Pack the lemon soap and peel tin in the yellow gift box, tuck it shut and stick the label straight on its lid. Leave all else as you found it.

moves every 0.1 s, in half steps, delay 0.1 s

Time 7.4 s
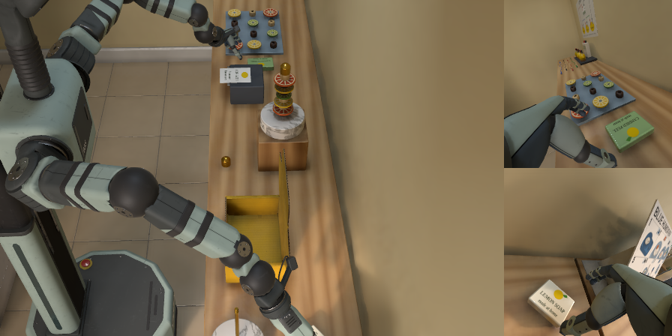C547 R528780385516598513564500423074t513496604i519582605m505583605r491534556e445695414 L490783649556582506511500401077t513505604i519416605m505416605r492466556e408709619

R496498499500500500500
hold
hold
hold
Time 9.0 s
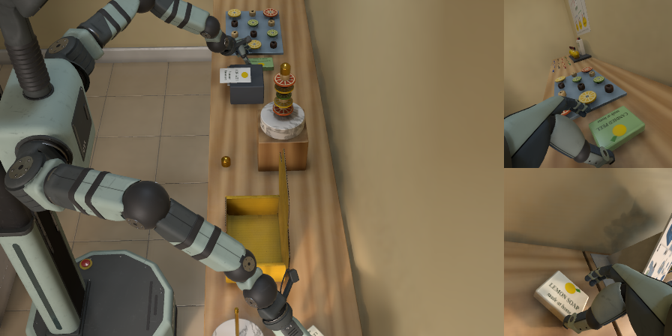C547 R530794386515598513564500423062t513503605i520578606m505578605r491534555e450706415 L500794651555583505508501400070t513501604i519419606m505419605r492466556e420714613

R499526502i500501500m500499500 L509522502m500501500
Rm500501500 L504512501
R500504500
R498502500500498500500m500501500
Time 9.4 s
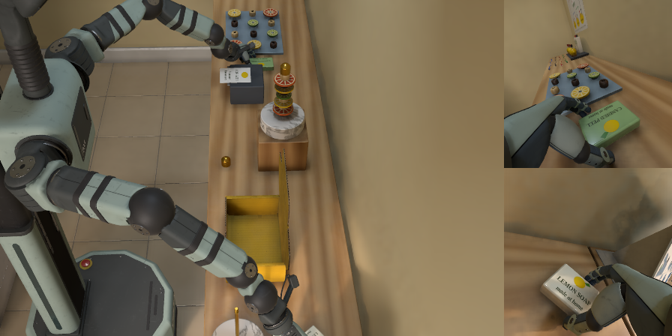C547 R531800386516598513564500423064t513501604i520578605m505577605r491534555e451710415 L503799651556583505507500400068t513501604i520421605m505420605r492466556e424718611

Rt500504500i500499500m500498500 L498498499t500496500i500504500m500502500
Rt500508501i500495500m500494501 Lt500493500i500507500m500505500
Rt500511501i500492500m500491501 Lt500490500i500510500m500509500
R496500499t500502500i500490500m500488500 Lt499489500m500511500
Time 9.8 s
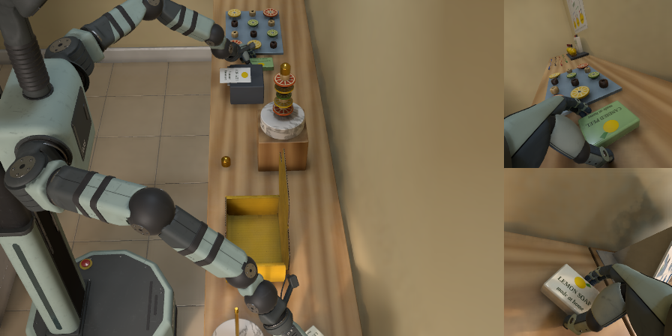C547 R531800386516598513565500424061t513504604i520577605m505577605r491534555e451710415 L503799651556583505507500400062t513498604i520424605m505422605r492466556e424718611

Rt499500500i500501500m500498500 Lt499494500i500506500m500511500
Rt500509499i500498500m500497499r500500499 Lt499500500i500501500m500502500
Rt501522497i499493499m499493498r500500497 Lt501488499i499506500m500504499r500500499
Rt502531493i499486498m499487497 Lt502475497i499511500m500508498r500500497
